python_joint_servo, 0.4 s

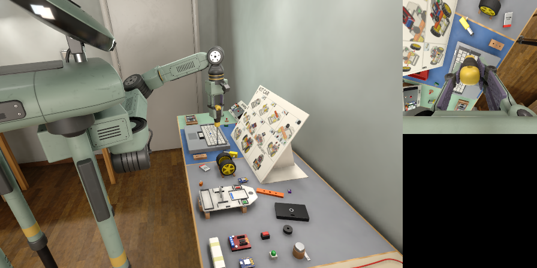R joints -73 109 67 102 65 107 53, 647 134 190, 0 0 -100, -100 0 0, 31. Torso joints 616. Base. Camera 125 -665 555, 43 79 -44, 86 -50 -5
arm.servo_j([-1.273, 1.910, 1.170, 1.778, 1.141, 1.867, 0.933])
arm.gripper.move(0.031)
torso.move(0.616)
base.move(0.000, 0.000, 0.000)

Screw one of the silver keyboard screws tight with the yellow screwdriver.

arm.servo_j([-1.275, 1.898, 1.165, 1.782, 1.144, 1.876, 1.879])
arm.gripper.move(0.022)
